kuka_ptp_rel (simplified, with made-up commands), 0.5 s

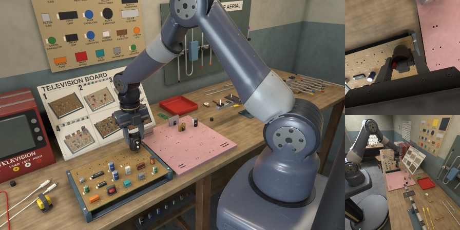R joints -7 49 78 0 53 23, 561 63 76, 0 0 -100, -28 -96 0, 45. Torso joints 525. Base. Camera -31 540 564, 57 -67 -47, -78 -63 -4

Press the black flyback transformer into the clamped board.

PTP_REL {A1 0.03, A2 0.87, A3 0.32, A4 0.00, A5 -1.19, A6 -0.04}
GRIP(35.7)
